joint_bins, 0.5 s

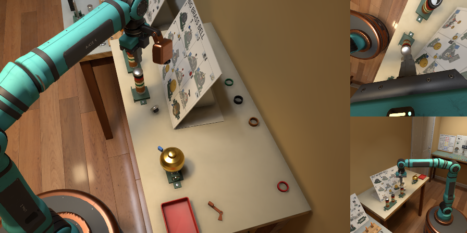R joints -20 -1 91 0 89 86, 615 198 189, 0 0 -100, 91 41 0, 0. Camera 266 -535 959, 33 48 -81, 82 -57 0

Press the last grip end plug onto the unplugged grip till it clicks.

160 110 163 148 93 135 112
